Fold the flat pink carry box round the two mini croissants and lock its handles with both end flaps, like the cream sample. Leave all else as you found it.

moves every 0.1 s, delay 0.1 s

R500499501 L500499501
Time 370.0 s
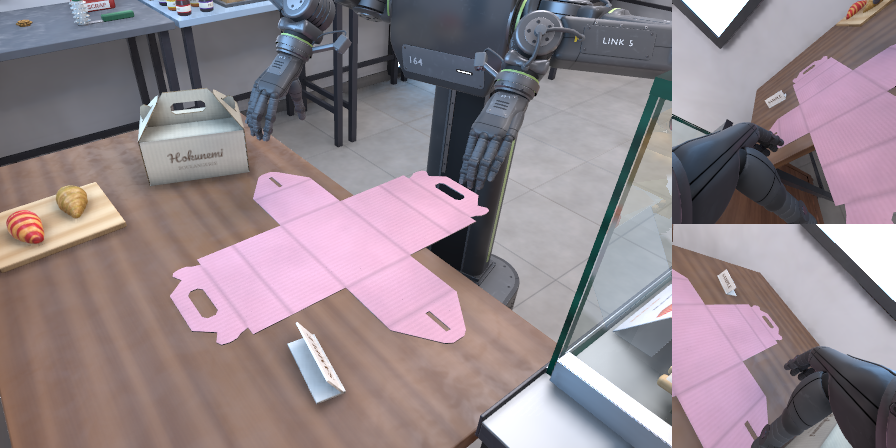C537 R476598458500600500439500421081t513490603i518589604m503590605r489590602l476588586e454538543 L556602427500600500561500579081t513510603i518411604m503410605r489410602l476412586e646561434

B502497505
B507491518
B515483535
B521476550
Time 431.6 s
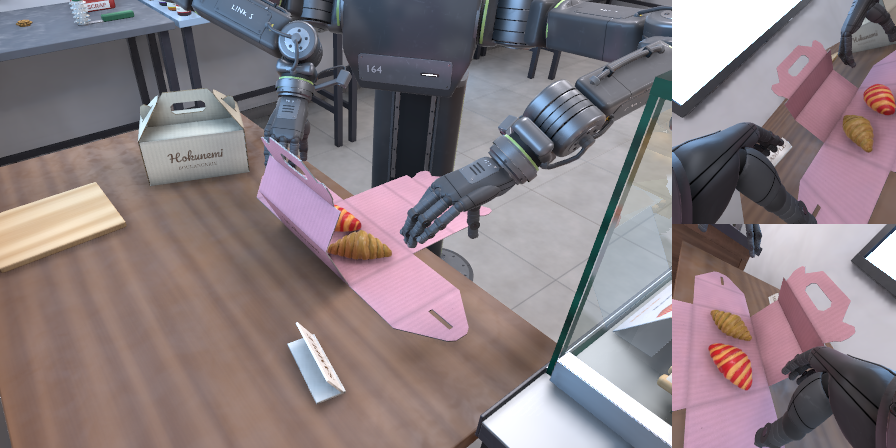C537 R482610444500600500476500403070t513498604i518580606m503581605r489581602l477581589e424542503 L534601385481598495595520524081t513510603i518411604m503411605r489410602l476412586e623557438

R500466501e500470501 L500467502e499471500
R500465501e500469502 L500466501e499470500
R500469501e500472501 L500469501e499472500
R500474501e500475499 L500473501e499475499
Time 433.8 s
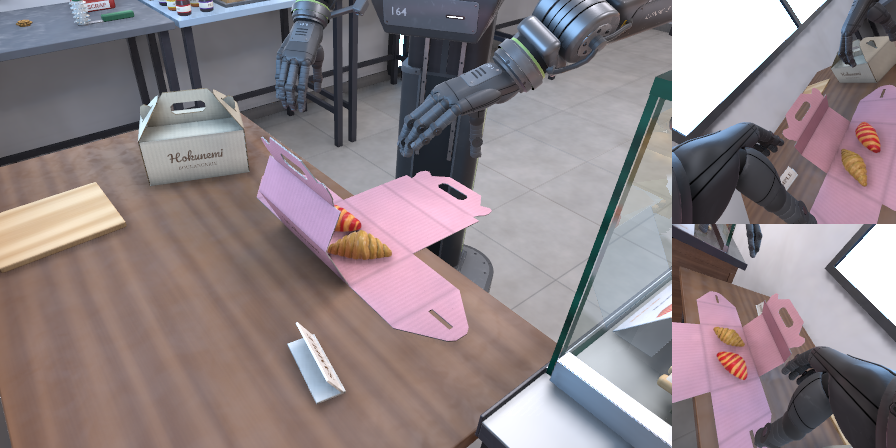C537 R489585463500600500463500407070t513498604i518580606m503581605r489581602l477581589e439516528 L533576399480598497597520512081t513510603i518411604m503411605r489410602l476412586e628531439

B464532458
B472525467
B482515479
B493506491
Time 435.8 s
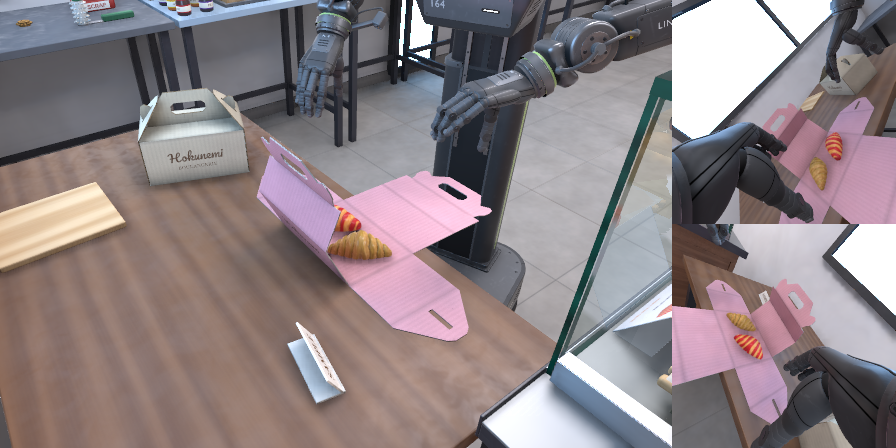C537 R494596473500600499458499409081t513489603i518587605m503590605r489590602l477585587e459523548 L548589425462592488590540517060t513494606i517424607m503420605r490420602l477419589e658541448

R491521481499495500500 L533527530496485513500t500511498i500491498m500499500e538540532
R490522481499495500500 L535528530495484513500t499517500i500497499m500502500r500509500l500503501
R491522480499494500500 L535528532495484514500t499522501i500493499m500499500r500505500l499503501
R490522479499494501500 L534529533495484515500t499513499i500495499m500497500r500499500l500499500
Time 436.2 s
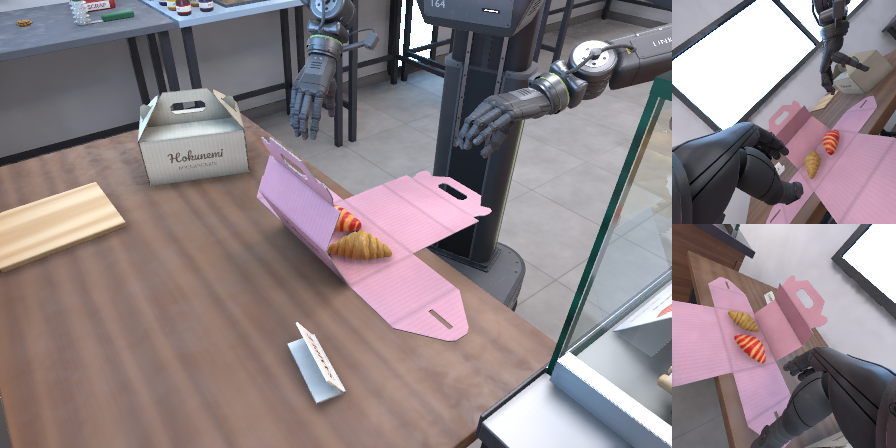C537 R492602466500600499464499407081t513489603i518587605m503590605r489590602l477585587e460526545 L558597434453586478581552528049t513487605i518426606m503425605r490422602l477421590e669551457

R490522479499494501500 L532531534495485515500m500495500
R490523479499494500500 L526537533496487514500
R490523479499495500500 L517543530497490511500
R490524480499495500500 L505547525498494507500
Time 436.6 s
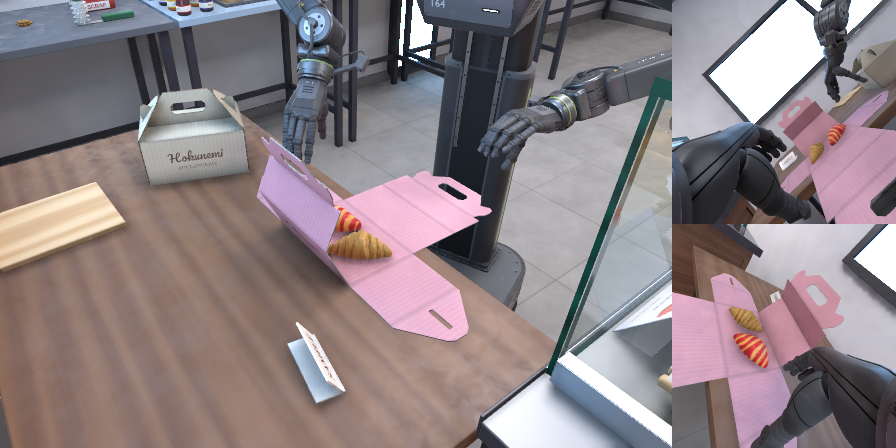C537 R488610459499600499471499404081t513489603i518587605m503590605r489590602l477585587e461531540 L569608445445575464564566539065t512499605i518422605m503422605r490422602l477420590e674556464

R490526483499496500500e507516484 L495547518
R490528486499497500500e506517487 L491541513
R490529490e505519489 L491532509
R491529493e506520490 L495519506
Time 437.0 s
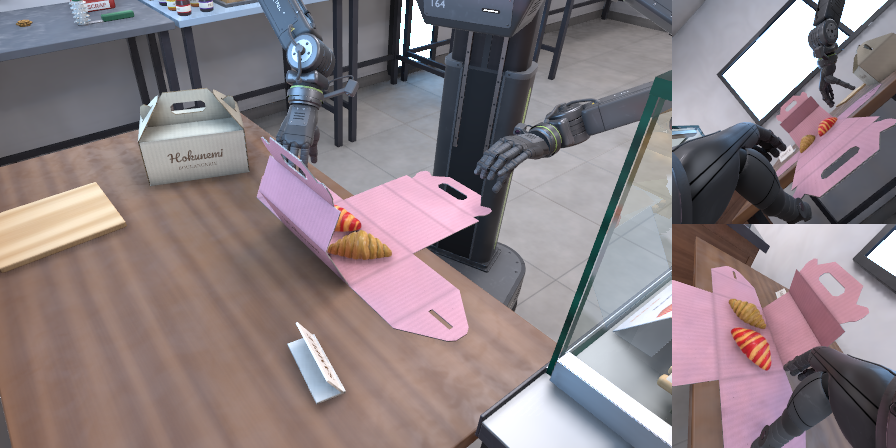C537 R484621451500600498476498403081t513489603i518587605m503590605r489590602l477585587e464538533 L568625452442571459558571541066t512500604i518421605m503421605r490421602l477420590e669572465

R493525496 L498508503
R496516498
hold
hold
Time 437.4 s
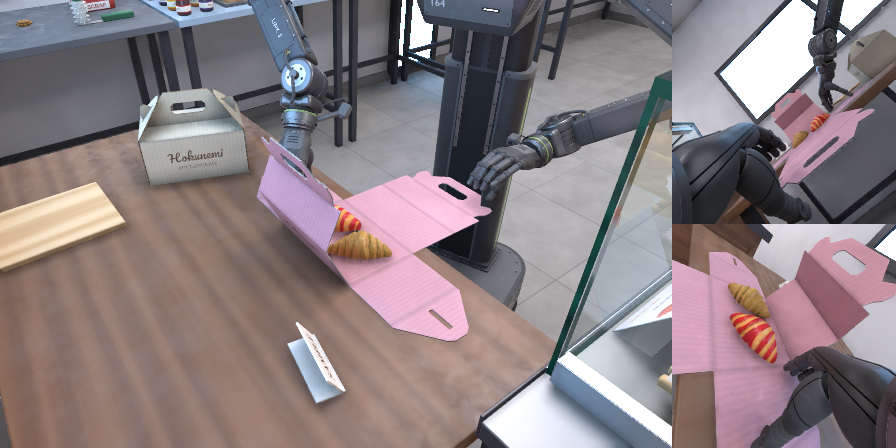C537 R482629449500600498476498403081t513489603i518587605m503590605r489590602l477585587e465543532 L567629452442571459558571541066t512500604i518421605m503421605r490421602l477420590e668573465

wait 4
L499499501
hold
hold
hold
R500500501
R500503501
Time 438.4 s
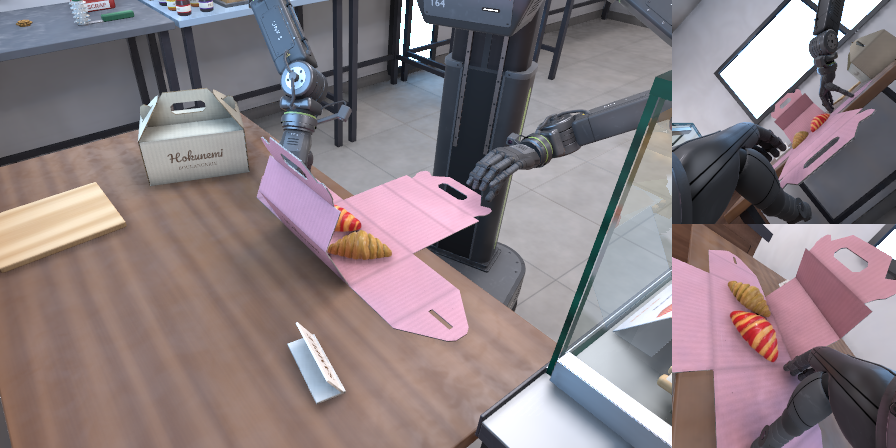C537 R482629449500600498476498403081t513489603i518587605m503590605r489590602l477585587e465543532 L567629452442571460558570541066t512500604i518421605m503421605r490421602l477420590e668573465

R500505501
R500504501
hold
hold
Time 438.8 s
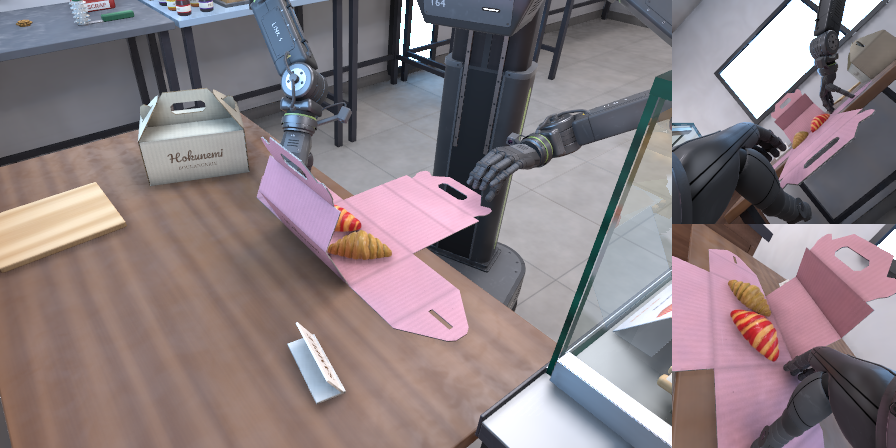C537 R482630449499600497476497403081t513489603i518587605m503590605r489590602l477585587e465544532 L567629452442571459558571541066t512500604i518421605m503421605r490421602l477420590e668573465

Rt500501500 L490503494t500499500i500501500m500501500r500501500l500501500
R500504501 L481503488t500495500i500505500m500505500r500505500l500504502
R500506501 L478491487l500503501
R500507501 L482475489500499500500t500495500i500505500m500505500r500505500l500506502
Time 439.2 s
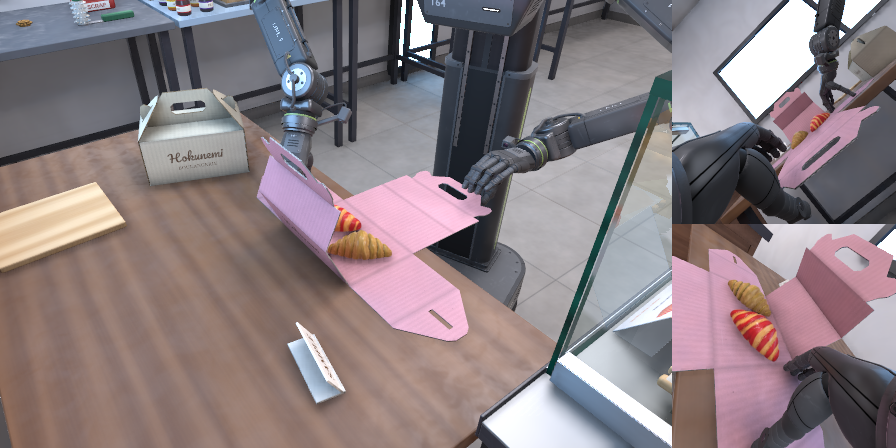C537 R482630449499600497476497403081t513489603i518587605m503589605r489590602l477585587e465544532 L563629450442571459558571541061t512498604i518424605m503424605r490424602l477422590e666575465

Rt500502501 L487461492t500495500i500505500m500505500r500505500l500508501
Rm500501501 L489455492t501500500i500505500m500505500r500505500
L487454490t500501500i500505500m500505500r500505500l500504500
R500507502 L483456488i500505500m500505500r500505500l500504500
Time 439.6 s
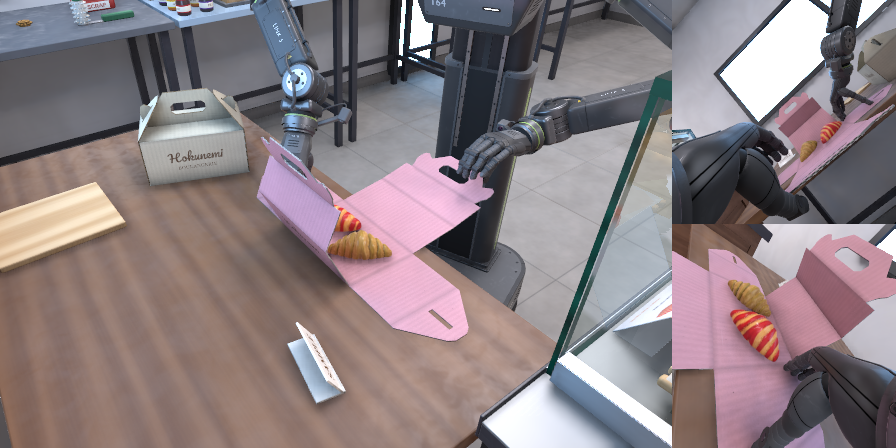C537 R482630449499600497476496403081t512488603i518587605m503589605r489590602l477585587e465545531 L559616447443571459558570542053t513495604i518430605m503430605r490430602l477430592e665573462

R500508502t500503500 L479458484500501499500i500505500m500505500r500505500l500504500e492487485
Rt501503501 L476461481502500498500i500505500m500505500r500505500l500504500e486488482
L472464478504500494500i500505500m500505500r500505500l500504500
Rt501504501 L470468478507500489500i500505500m500505500r500505500l500504500
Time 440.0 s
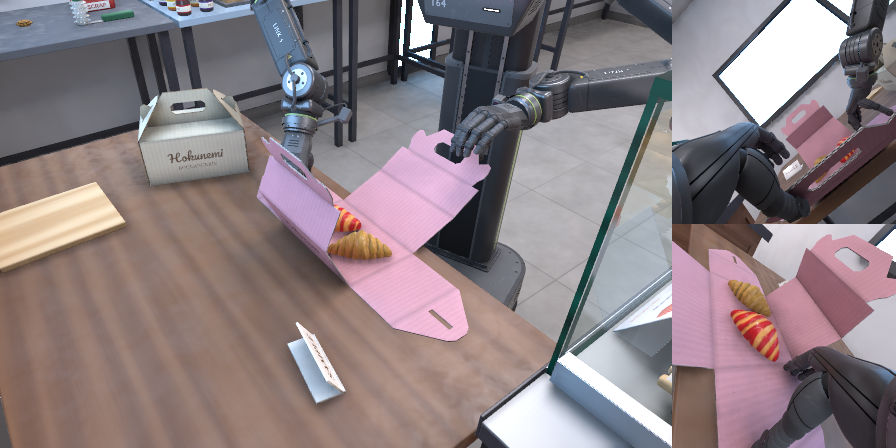C537 R482630449499600497476496403081t512488603i518587605m503590605r489590602l477586587e465545532 L552602441444573460559569542049t512497604i517436605m503436605r490436602l477435592e663568458

L470473479510500485500i500505500m500505500r500505500l500504500
Rt501504501m501501502 L472478482512500483500i500505500m500505500r500505500l500504500
L473482483513500482500i500505500m500505500r500505500l500505500
Rt501505501 L474485484514500481500i500505500m500505500r500505500l500505500
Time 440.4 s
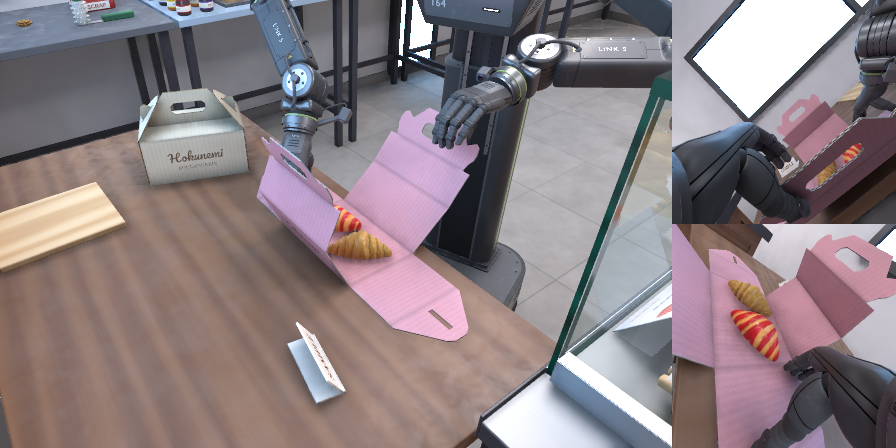C537 R482630449499600496476496403081t512489603i518588605m503590605r489590602l477586587e465545532 L542594434458585469569552550043t512497604i517442605m503442605r490442602l477440592e653563449

R500508501t501505501 L474487483514500481500i500505500m500506500r500505500l500505500
Rt501506502 L473489483514501481500i500506500m500506500r500505500l500505500
L473491482514501481500i500506500m500506500r500505500l500505500e454476483
Rt501506501 L473493483513500481500i500506500m500506500r500505500l500505500
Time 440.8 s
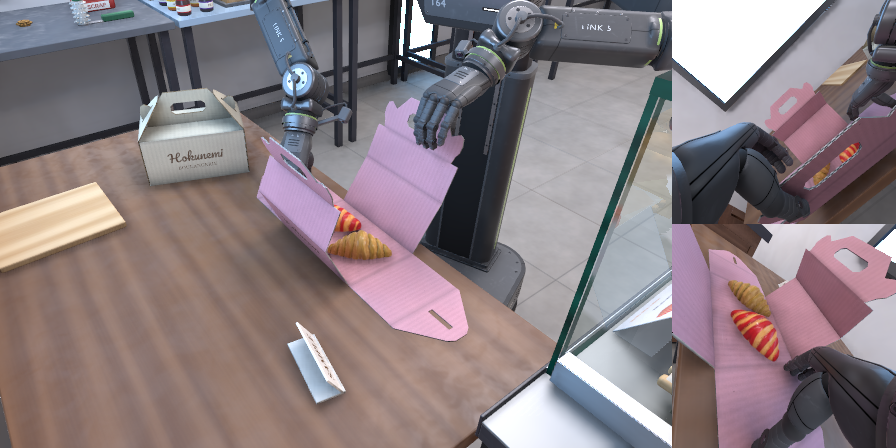C537 R482630449499600496476496403081t513489603i518588605m503590606r489590602l477586587e465545532 L533589427481597486580523556035t512497604i517449606m503450606r490449602l477447592e635554440

R500508501t501505500m501501500 L474493483513500481500i500506500m500506500r500505500l500506500
L474494483513500482500i500506500m500506500r500505500l500506500
Rt501504501 L478495486511500485500t501496500i500505499m500503499r500506500l500506500
R500507500t501505501 L483496490508500489500t501490500i500503498r500506500l500506500
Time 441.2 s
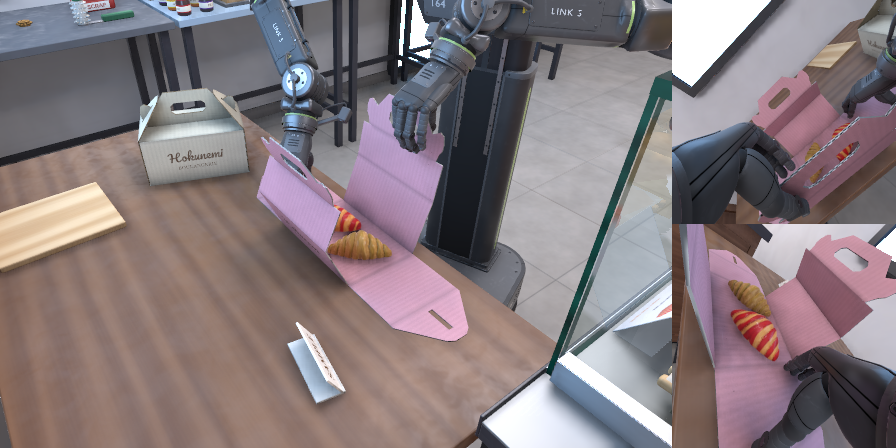C537 R482630449499600497476497403081t513489602i518588605m504590605r489590602l476587587e465545532 L526588422501600500582499558029t512496604i518455606m503456606r490454602l476453592e622549437

Rm500500501 L491497494t501482499i500505497m500502498
Lt502475497i499508496m500504498
Lt502478496m500504498
Lt502480494i499510497m501509498r500503500l501502500
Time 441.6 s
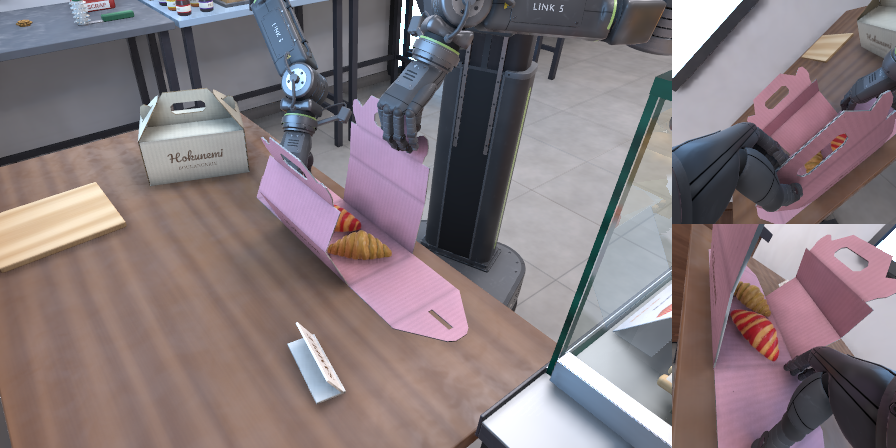C537 R482630449499600497476497403081t513489602i518588605m503590605r489590602l476587586e465545532 L523587420508600505581490557004t513477603i517462602m503459604r490459602l476458592e613547437

L499500500t501486495i499511496m501509498l501503500
Li499512495
Lt501485495m500505498
Lt502481494m500503499
